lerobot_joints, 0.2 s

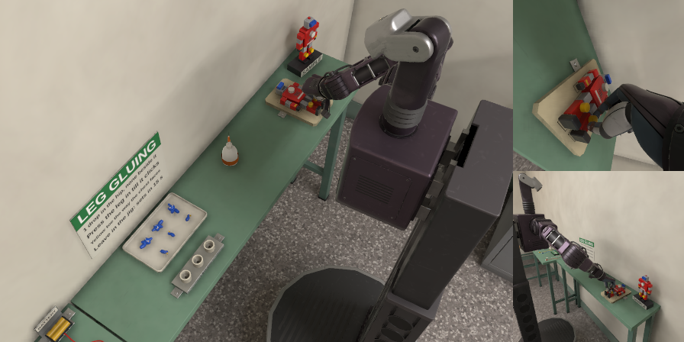R joints -3 76 -42 111 2 -56 63, 357 -434 47, -5 -47 -88, 100 -8 -1, 3, tips 13 28 105, 13 51 106, 6 37 56, -9 35 49, -18 34 45. Torso joints 732. Base. Camera -13 645 1228, 27 -51 -81, -88 -47 0
{"j1.pos": -2.8, "j2.pos": 76.4, "j3.pos": -41.9, "j4.pos": 110.9, "j5.pos": 1.7, "j6.pos": -55.8, "j7.pos": 63.3, "grip.pos": 4, "thumb_x.pos": 12.9, "thumb_y.pos": 28.0, "thumb_z.pos": 104.6, "index_x.pos": 12.9, "index_y.pos": 50.9, "index_z.pos": 106.1, "middle_x.pos": 5.7, "middle_y.pos": 37.2, "middle_z.pos": 55.9, "ring_x.pos": -8.6, "ring_y.pos": 34.8, "ring_z.pos": 49.3, "little_x.pos": -17.9, "little_y.pos": 34.1, "little_z.pos": 44.5, "t1.pos": 731.7, "forward.pos": 0.0, "left.pos": 0.0, "turn_left.pos": 0.0}

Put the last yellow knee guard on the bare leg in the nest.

{"j1.pos": -2.8, "j2.pos": 76.3, "j3.pos": -41.9, "j4.pos": 110.7, "j5.pos": 1.7, "j6.pos": -55.6, "j7.pos": 63.3, "grip.pos": 6, "thumb_x.pos": 12.9, "thumb_y.pos": 26.0, "thumb_z.pos": 104.6, "index_x.pos": 12.9, "index_y.pos": 52.9, "index_z.pos": 106.1, "middle_x.pos": 5.7, "middle_y.pos": 37.2, "middle_z.pos": 56.3, "ring_x.pos": -8.8, "ring_y.pos": 34.9, "ring_z.pos": 49.2, "little_x.pos": -17.4, "little_y.pos": 34.2, "little_z.pos": 44.4, "t1.pos": 731.6, "forward.pos": 0.0, "left.pos": 0.0, "turn_left.pos": 0.0}
